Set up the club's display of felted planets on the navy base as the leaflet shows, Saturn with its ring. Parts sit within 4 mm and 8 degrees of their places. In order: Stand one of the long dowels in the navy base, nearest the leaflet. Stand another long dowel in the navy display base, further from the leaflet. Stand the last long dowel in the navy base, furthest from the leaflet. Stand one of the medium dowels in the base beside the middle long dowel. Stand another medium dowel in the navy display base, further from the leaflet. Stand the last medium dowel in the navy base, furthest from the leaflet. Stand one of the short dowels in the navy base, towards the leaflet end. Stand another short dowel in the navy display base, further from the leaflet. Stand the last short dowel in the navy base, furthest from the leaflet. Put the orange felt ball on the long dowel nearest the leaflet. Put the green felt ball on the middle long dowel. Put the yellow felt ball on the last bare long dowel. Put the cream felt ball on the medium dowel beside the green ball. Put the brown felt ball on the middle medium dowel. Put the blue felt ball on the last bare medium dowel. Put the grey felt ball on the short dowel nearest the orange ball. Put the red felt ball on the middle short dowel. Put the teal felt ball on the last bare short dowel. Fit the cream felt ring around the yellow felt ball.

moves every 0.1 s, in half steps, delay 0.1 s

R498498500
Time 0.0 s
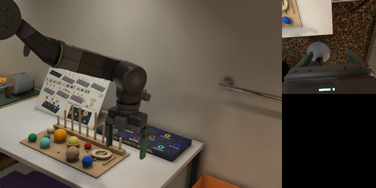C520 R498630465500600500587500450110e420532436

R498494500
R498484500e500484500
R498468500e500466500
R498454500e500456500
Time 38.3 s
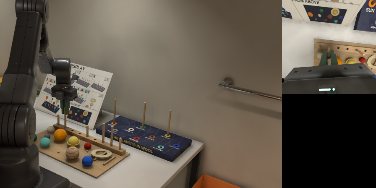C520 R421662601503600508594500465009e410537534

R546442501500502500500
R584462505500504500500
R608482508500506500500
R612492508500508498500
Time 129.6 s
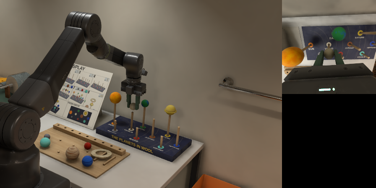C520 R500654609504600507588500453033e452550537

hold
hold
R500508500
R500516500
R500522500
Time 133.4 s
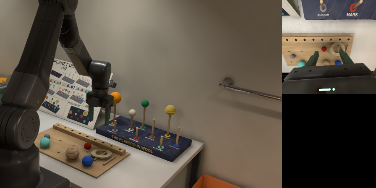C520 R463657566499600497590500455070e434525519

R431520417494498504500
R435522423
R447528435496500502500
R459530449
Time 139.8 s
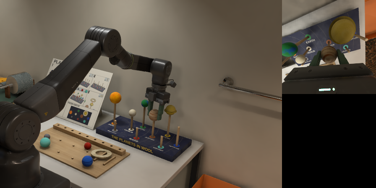C520 R525658594494600494570500429051e470562536

R498510498
hold
hold
hold
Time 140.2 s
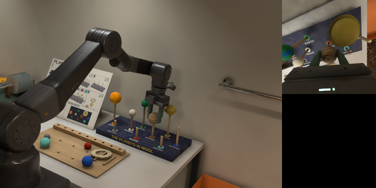C520 R525661594494600494570500429051e470563536

R498500500500500500517
hold
hold
hold
R500496498
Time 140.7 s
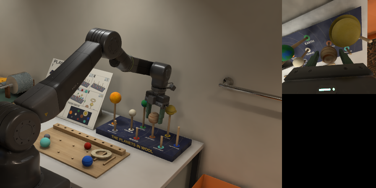C520 R525661594494600494570500429068e470564536

R500486498
R500470498
R498450498
R494438494
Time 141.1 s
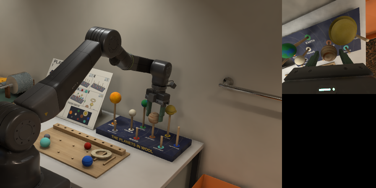C520 R525657594494600494570500429068e470562536

R476442476
R453458455500498500490
R433484439500496500500
R425506431500492500500
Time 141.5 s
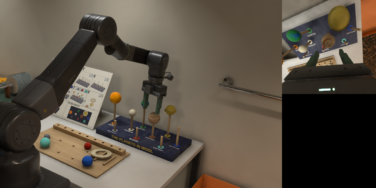C520 R519647587494600494571500429068e466551531

R423518427500490500500
R423522427500490500500
R423524427500490500500
R423524427498488500500
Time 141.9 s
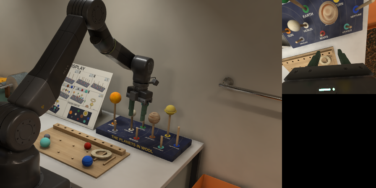C520 R501652570495600494576500435058e455534521

R423522427498488502500
R425522427500488502500
R425524427500488500500
R423524427500488500500
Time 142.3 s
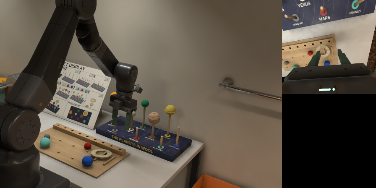C520 R487656557495600494581500441058e450528517

R423524427500490500500
R425524427500490500500
R427528431498492500500
R433530437498494500500
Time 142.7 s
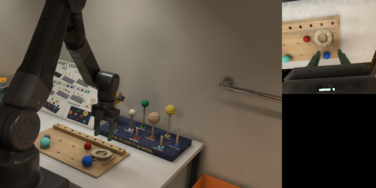C520 R471662542496600493585500448058e443523513

R445532447500496502500
R457532459
R474530472
R486526486
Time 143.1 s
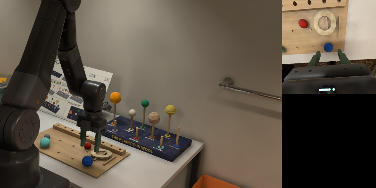C520 R460669531495600493587500450058e439523515

R496514494
R498504496
hold
hold
R500516500
